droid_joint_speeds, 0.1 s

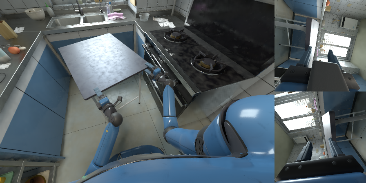R joints 17 12 100 65 -44 -147, 687 -255 363, 93 38 0, 0 0 -100, 55. L joints -36 -6 122 -75 -61 151, 531 125 362, 92 38 0, 0 0 100, 56. Torso joints 375. Base. Head -15 53. Camera 102 -19 877, 58 -16 -80, -26 -97 0

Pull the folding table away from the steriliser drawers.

[0.00, 0.00, -0.01, 0.00, 0.00, -0.01, 0.41, -0.03, 0.00, -0.03, -0.03, -0.02, 0.04, 0.41, -0.087, 0.000, 0.000, 0.00, 0.00, 0.00]
